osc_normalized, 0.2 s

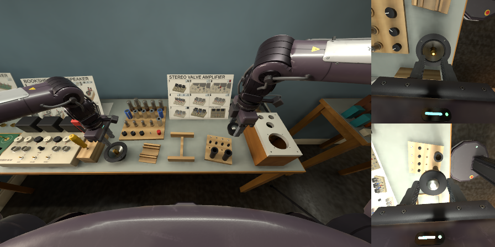R 428 -199 1104, -1 0 -100, -100 -1 1, 57. L 431 361 995, -1 -1 -100, -100 0 1, 32. Base. Head 0 52. Camera 132 1 1509, 61 0 -79, 0 -100 0

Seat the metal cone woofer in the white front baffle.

[-0.002, 0.003, 0.001, 0.000, 0.000, 0.000, 0.14, 0.002, 0.089, -0.208, 0.009, -0.007, -0.002, 0.41, 0.000, 0.000, 0.000, 0.000, 0.000]
